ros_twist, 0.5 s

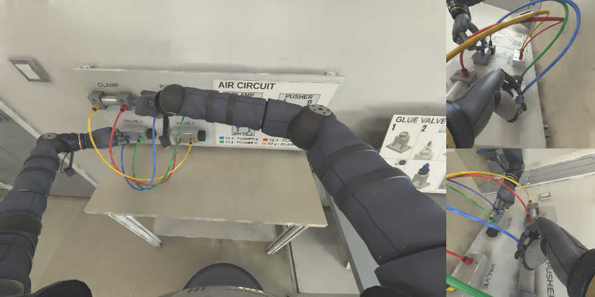R 600 241 261, 65 8 -76, 4 99 14, 0, tips 18 39 106, 19 52 108, 6 45 62, -10 43 56, -22 42 51. L 606 415 104, 63 -29 -72, 4 94 -34, 0, tips 18 -37 107, 19 -51 108, 7 -45 63, -10 -43 56, -22 -42 51. Base. Camera 130 1 651, 64 1 -77, 2 -100 0

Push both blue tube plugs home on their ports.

right_twist: {linear: {x: 0.015, y: -0.005, z: 0.010}, angular: {x: 0.00, y: 0.00, z: 0.00}}
right_gripper: {position: 0.027}
right_thumb: {thumb_x: -0.011, thumb_y: -0.087, thumb_z: 0.029}
right_index: {index_x: -0.017, index_y: 0.093, index_z: 0.029}
right_middle: {middle_x: 0.000, middle_y: -0.004, middle_z: 0.019}
right_ring: {ring_x: 0.001, ring_y: -0.003, ring_z: 0.013}
right_little: {little_x: -0.001, little_y: -0.003, little_z: 0.012}
left_twist: {linear: {x: 0.018, y: -0.003, z: 0.008}, angular: {x: 0.00, y: 0.00, z: 0.00}}
left_gripper: {position: 0.025}
left_thumb: {thumb_x: -0.011, thumb_y: 0.082, thumb_z: 0.031}
left_index: {index_x: -0.017, index_y: -0.087, index_z: 0.032}
left_middle: {middle_x: 0.000, middle_y: 0.003, middle_z: 0.021}
left_ring: {ring_x: 0.001, ring_y: 0.003, ring_z: 0.018}
left_little: {little_x: 0.001, little_y: 0.003, little_z: 0.010}
cmd_vel: {linear: {x: -0.001, y: 0.000}, angular: {z: 0.004}}
